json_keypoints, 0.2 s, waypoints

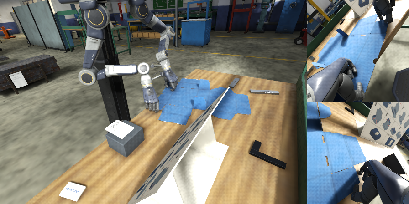R 317 -193 3, -7 8 -99, 65 -75 -11, 17, tips 17 25 106, 17 70 108, 6 43 74, -10 40 66, -22 39 60. L 324 70 1, -9 6 -99, -82 56 11, 17, tips 17 -24 107, 17 -69 107, 6 -44 74, -10 -40 66, -21 -39 60. Base. Camera 639 -867 521, -37 77 -53, 92 39 -8
{"right": {"points": [325.3, -202.4, 122.4, 304.5, -179.0, 5.0, 328.6, -206.7, 1.1], "thumb": [16.8, 24.5, 106.4], "index": [17.0, 69.6, 108.1], "middle": [6.2, 43.4, 74.4], "ring": [-10.4, 39.8, 66.2], "little": [-21.6, 39.0, 59.9]}, "left": {"points": [335.0, 62.9, 119.9, 308.4, 80.7, 2.8, 338.8, 59.9, -1.4], "thumb": [16.7, -24.2, 106.5], "index": [17.1, -69.0, 106.9], "middle": [6.3, -43.7, 74.0], "ring": [-9.6, -40.1, 66.4], "little": [-21.1, -39.0, 59.9]}, "base": [0.0, 0.0, 0.000]}

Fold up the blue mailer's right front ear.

{"right": {"points": [325.5, -195.4, 116.0, 304.6, -172.1, -1.3, 329.1, -200.1, -5.3], "index": [17.1, 69.9, 108.4], "middle": [6.1, 43.7, 74.3], "ring": [-10.4, 39.9, 66.1], "little": [-21.0, 38.9, 59.7]}, "left": {"points": [333.8, 63.7, 112.6, 306.5, 81.8, -4.4, 337.6, 60.6, -8.8], "thumb": [17.4, -24.4, 106.5], "index": [16.3, -70.4, 108.7], "middle": [6.2, -43.7, 73.5], "ring": [-9.7, -40.3, 65.9], "little": [-20.9, -39.0, 60.0]}, "base": [0.0, 0.1, 0.000]}
